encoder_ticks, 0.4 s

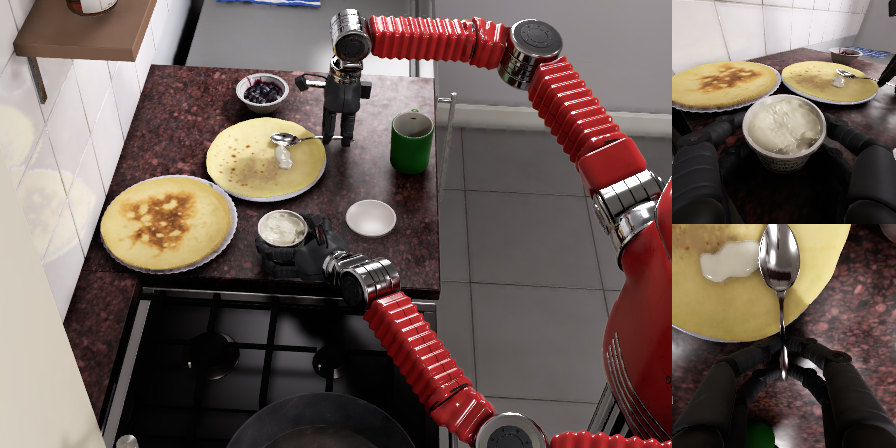R joints -14 100 28 78 98 -90 94, 459 -662 920, 10 -2 -99, -18 -98 0, 1, tips 19 -9 146, 18 8 146, -18 10 146, -18 -10 146. L joints 82 -21 -71 55 -132 32 -75, 605 -403 930, 43 -83 -36, -89 -46 0, 74, tips 18 46 147, 18 -44 147, -18 -42 147, -18 42 147. Torso joints 297. Camera 754 622 2066, -16 -67 -73, -98 21 1
1883,3183,2367,2939,3161,1026,3112,1,19,-9,146,18,8,146,-18,10,146,-18,-10,146,2976,1812,1237,2674,546,2409,1190,74,18,46,147,18,-44,147,-18,-42,147,-18,42,147,297

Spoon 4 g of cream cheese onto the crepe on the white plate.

1888,3186,2369,2937,3163,1019,3112,0,19,7,137,18,-16,134,-18,-12,134,-18,13,133,2976,1812,1237,2675,546,2409,1190,60,18,44,147,18,-40,147,-18,-42,147,-18,41,147,297
